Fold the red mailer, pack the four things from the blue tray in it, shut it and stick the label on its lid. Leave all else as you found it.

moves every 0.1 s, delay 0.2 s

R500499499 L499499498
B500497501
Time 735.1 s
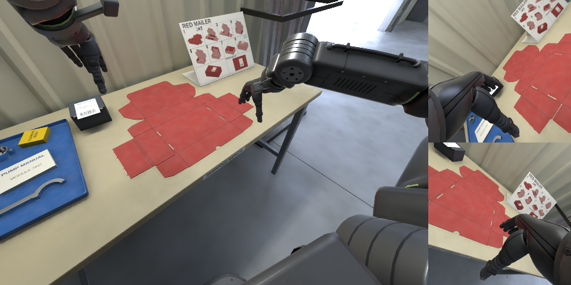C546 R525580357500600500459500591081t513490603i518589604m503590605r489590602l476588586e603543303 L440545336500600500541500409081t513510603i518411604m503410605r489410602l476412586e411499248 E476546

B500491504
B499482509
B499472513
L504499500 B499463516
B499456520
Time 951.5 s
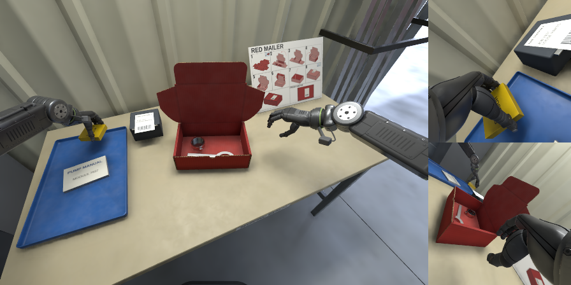C547 R551606360465591523424458550039t513513604i517565605m503565605r490566602l477568592e615571272 L383621374500600500506500400072t513504605i518419607m504420605r490418603l477422591e384562277 E500547

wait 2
L519488494500509500500
L538477488500518500500
L552471484500524500500
L557472483500526500500
L560477485500527500500e500494500
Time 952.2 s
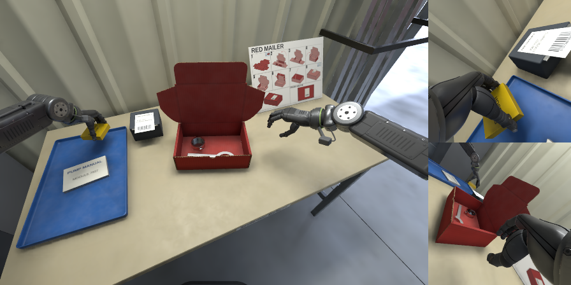C547 R551606360465591523424458550039t513513604i517565605m503565605r490566602l477568592e615571272 L389618372500600500496500400072t512504605i518419607m504420605r490418603l477422591e383561275 E500547

L562482486500527499500e503494505
L563488488499526499500
L564493489499526499500
L565496491499527500500
L566497493500527500500
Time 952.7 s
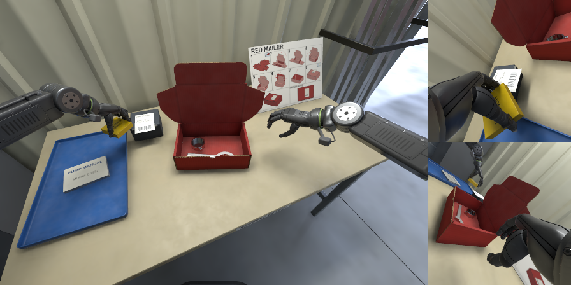C547 R551606360465591523424458550039t513513604i517565605m503565605r490566602l477568592e615571272 L416609366500600501457500410072t512504605i518419607m504420605r490418603l477422591e382558275 E500547

L566498495500526499500e523503527
L566498497500526499500e528503530
L565498498500526499500e532504531
L565499499500526500500e537504532
L564499500500526500500
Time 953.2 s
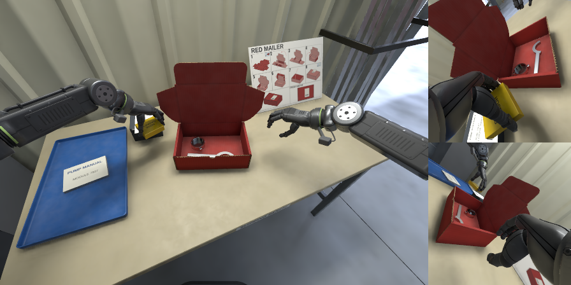C547 R551606360465591523424458550039t513513604i517565605m503565605r490566602l477568592e615571272 L446608364500600500424500435072t512504605i518419607m504420605r490418603l477422591e390559285 E500547

L564499501500526499500
L564501501500525499500
L565503501500522499500
L564505503501516500500e558505523
L561510505e556503518
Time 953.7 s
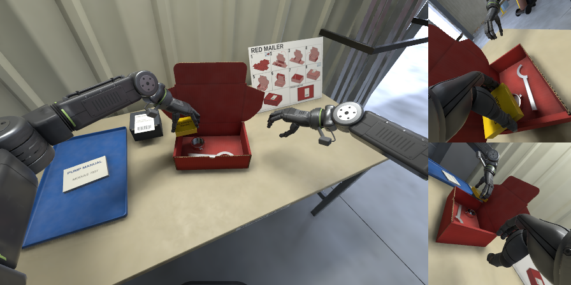C547 R551606360465591523424458550039t513513604i517565605m503565605r490566602l477568592e615571272 L475608365500600499404500472072t512504605i518419607m504420605r490418603l477422591e410562300 E500547

L553522506501503500500t499481502i499509501r500502500
L542536507
L527548506
L515553504
L505549502m500511500r500503500
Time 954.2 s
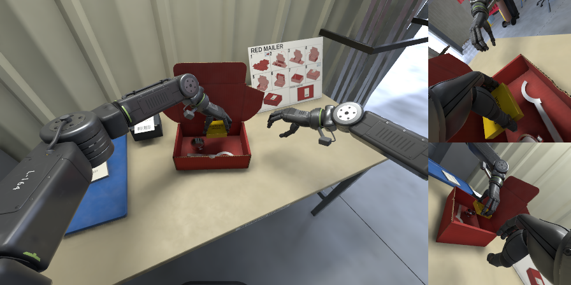C547 R551606360465591523424458550039t513513604i517565605m503565605r490566602l477568592e615571272 L502616367500600499401500487071t512504605i517420607m504420605r490419602l477422591e434566307 E500547

L501540500
L499525499
hold
hold
hold
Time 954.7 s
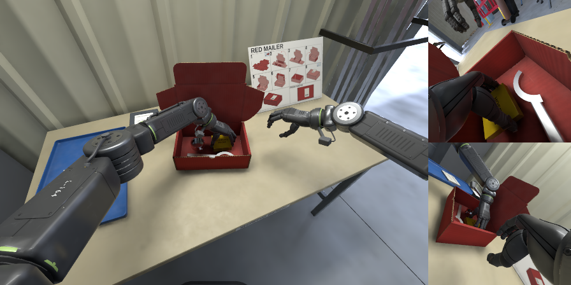C547 R551606360465591523424458550039t513513604i517565605m503565605r490566602l477568592e615571272 L506635369500600500401500486071t512504605i517420606m503421605r490420602l477422591e445577306 E500547

hold
L499499499500500500500
hold
L499500499
hold
L499499498500500500500
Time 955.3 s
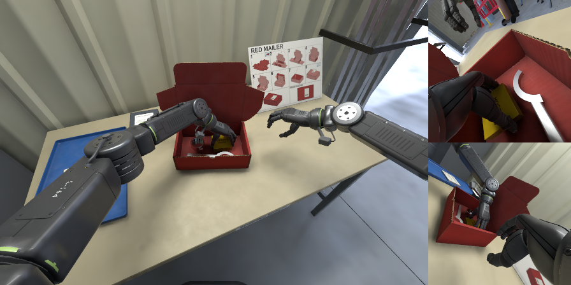C547 R551606360465591523424458550039t513513604i517565605m503565605r490566602l477568592e615571272 L506636369501600500401501486071t512504605i517420607m503421605r490420602l477422591e446577306 E500547

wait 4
Lt500490502i500503501m500505500r500501500
Lt500501500i500501500m500501500r500501500
Li500499500m500499500r500499500l500499500
Lt500501500i500499500m500498500r500498500l500498499
Li500498500m500498500r500497500l500497499
Lt500501500i500498500m500497500r500497500l500496498
Lt500508496i500490496m500488498r500489498l499490495
Lt500516492i500483491m500483495r500483494l499485491
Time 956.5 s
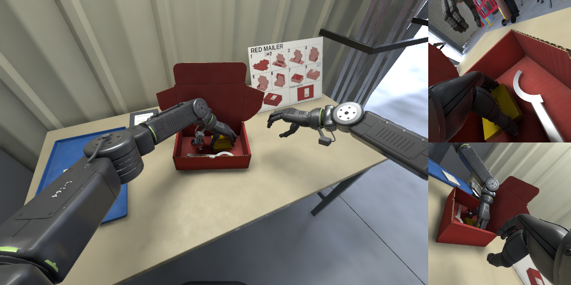C547 R551606360465591523424458550039t513513604i517565605m503565605r490566602l477568592e615571272 L506635369501600500401501486077t512508604i517417606m503419606r489418602l477422591e445577306 E500547

Lt502515492i500480488m500483493l499482488
Lt501508495i500489492r500490495
Lt501502498i500496497r500495497
Lt502500500
Lt499500499
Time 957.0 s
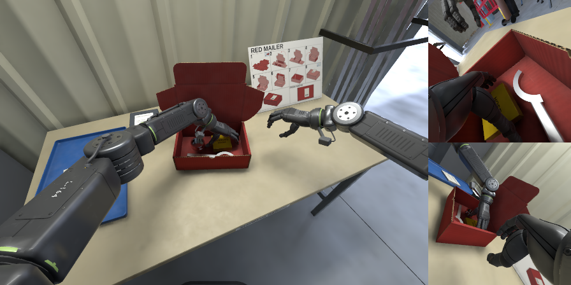C547 R551606360465591523424458550039t513513604i517565605m503565605r490566602l477568592e615571272 L506636369501600500401501486081t513523596i517399596m503399599r489400597l476403579e445577306 E500547

Lt499500499
hold
hold
L497489498
L494472496
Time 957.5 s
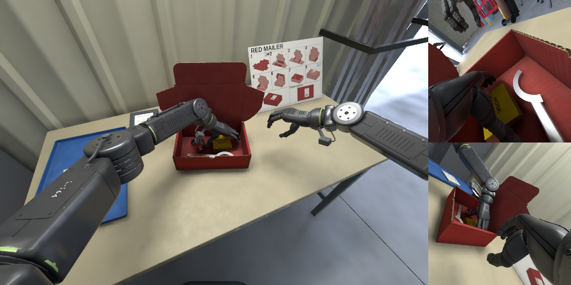C547 R551606360465591523424458550039t513513604i517565605m503565605r490566602l477568592e615571272 L506636369501600500401501486081t513523596i517399596m503398598r489398595l476401577e445577306 E500547

L488456494
L479447493
L468449492500498500500
L456458491499494500500e451477494
L446470491499487500500
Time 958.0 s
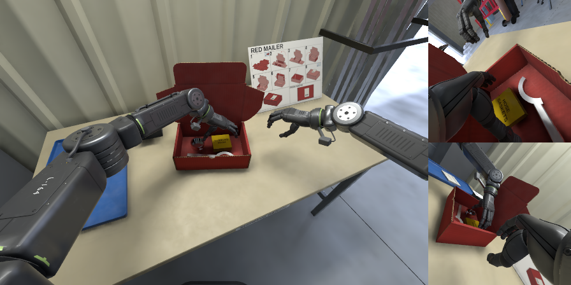C547 R551606360465591523424458550039t513513604i517565605m503565605r490566602l477568592e615571272 L503623368501600501401501486081t513522596i517399596m503398598r489398595l476401577e436571307 E500547

L439482490499478500500
L437490488499472500500
L437494484499469500500
L438496480499468500500
L440497476500468500500e449489460
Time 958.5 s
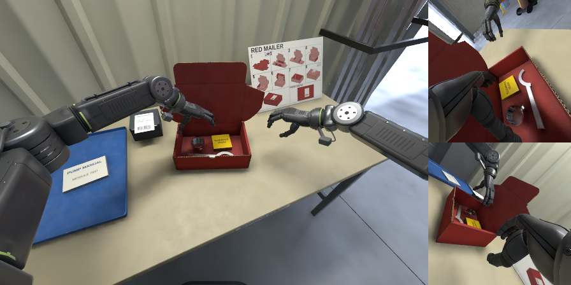C547 R551606360465591523424458550039t513513604i517565605m503565605r490566602l477568592e615571272 L479610364500600501407500463081t513523596i517399596m503398598r489398595l476401577e409563300 E500547

L442498472500468500500e455489459
L445499468499469500500e459490456
L445499466499469500500
L445500467499469500500
L443501471499468500500
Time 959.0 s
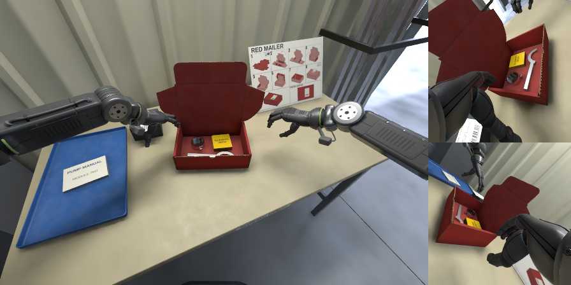C547 R551606360465591523424458550039t513513604i517565605m503565605r490566602l477568592e615570272 L452608353500600501437501422081t513523596i517399596m503398598r489398595l476401577e386558281 E500547

L441502477499468500500
L439503483499468501500
L437504487499468501500
L436505491500468501500
L436505494500468501500
